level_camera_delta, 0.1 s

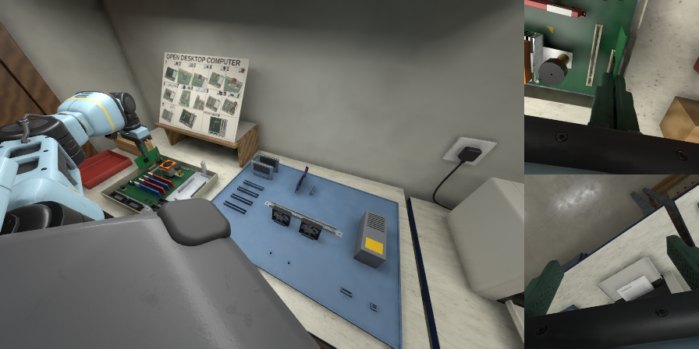R 401 106 -230, 0 100 0, -66 0 75, 110. L -490 420 607, -1 100 -1, -90 0 43, 0. Base. Head 49 41. Camera 507, 0 66 75, 100 0 0

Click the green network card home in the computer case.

R500500500 L499509500501499499499 B500500500 E499500
